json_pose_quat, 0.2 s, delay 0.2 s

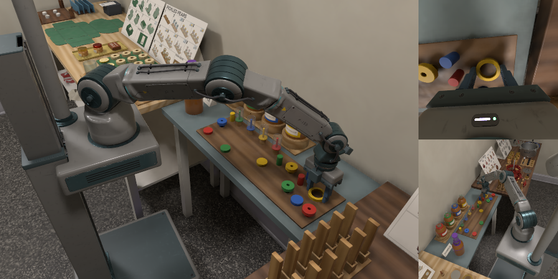R 597 -392 24, 1 -1 -100, 13 -99 1, 55. Base. Camera -25 -903 816, 34 72 -61, 90 -44 -2
{"arm": {"position": [0.597, -0.392, 0.024], "rotation": [0.003, 0.998, 0.067, 0.002], "gripper": 0.055}, "base": [0.000, 0.000, 0.000]}

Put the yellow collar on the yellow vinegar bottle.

{"arm": {"position": [0.610, -0.359, 0.088], "rotation": [0.004, 0.998, 0.067, 0.003], "gripper": 0.045}}
